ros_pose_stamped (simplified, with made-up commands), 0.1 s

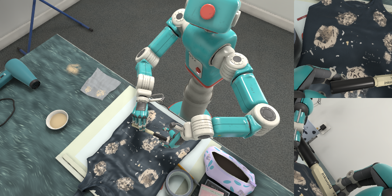R 457 144 94, 37 52 -77, 56 54 63, 6, tips 15 21 82, 16 38 83, 5 35 83, -6 28 37, -14 28 34. L 411 202 91, 14 -83 -53, -58 -51 64, 27, tips 10 -12 82, 16 -49 83, 4 -49 83, -6 -27 43, -14 -26 39. Camera 619 425 804, -29 -45 -84, -84 54 0
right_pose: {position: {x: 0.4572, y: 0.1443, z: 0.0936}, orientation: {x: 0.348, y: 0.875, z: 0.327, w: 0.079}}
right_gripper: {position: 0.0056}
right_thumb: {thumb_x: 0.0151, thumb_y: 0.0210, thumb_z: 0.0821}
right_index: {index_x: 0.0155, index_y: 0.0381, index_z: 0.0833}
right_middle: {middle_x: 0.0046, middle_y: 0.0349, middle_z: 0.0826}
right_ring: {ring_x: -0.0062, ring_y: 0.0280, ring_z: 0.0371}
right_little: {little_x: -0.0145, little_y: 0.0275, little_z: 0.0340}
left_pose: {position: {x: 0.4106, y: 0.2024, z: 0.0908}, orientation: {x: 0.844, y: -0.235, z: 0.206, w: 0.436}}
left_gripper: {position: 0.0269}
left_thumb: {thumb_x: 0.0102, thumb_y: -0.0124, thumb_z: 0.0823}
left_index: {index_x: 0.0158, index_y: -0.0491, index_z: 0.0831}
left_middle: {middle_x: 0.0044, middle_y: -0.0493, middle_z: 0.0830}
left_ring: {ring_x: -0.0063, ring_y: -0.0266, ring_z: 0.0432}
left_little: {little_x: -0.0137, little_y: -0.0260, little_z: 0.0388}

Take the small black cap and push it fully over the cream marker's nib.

right_gripper: {position: 0.0000}
right_thumb: {thumb_x: 0.0131, thumb_y: 0.0470, thumb_z: 0.0691}
right_index: {index_x: 0.0124, index_y: 0.0232, index_z: 0.0766}
right_middle: {middle_x: 0.0029, middle_y: 0.0234, middle_z: 0.0756}
right_ring: {ring_x: -0.0063, ring_y: 0.0281, ring_z: 0.0369}
right_little: {little_x: -0.0142, little_y: 0.0268, little_z: 0.0341}
left_pose: {position: {x: 0.4104, y: 0.2026, z: 0.0905}, orientation: {x: 0.844, y: -0.235, z: 0.206, w: 0.436}}
left_gripper: {position: 0.0189}
left_thumb: {thumb_x: 0.0102, thumb_y: -0.0184, thumb_z: 0.0823}
left_index: {index_x: 0.0159, index_y: -0.0431, index_z: 0.0831}
left_middle: {middle_x: 0.0044, middle_y: -0.0433, middle_z: 0.0830}
left_ring: {ring_x: -0.0063, ring_y: -0.0266, ring_z: 0.0433}
left_little: {little_x: -0.0144, little_y: -0.0260, little_z: 0.0380}
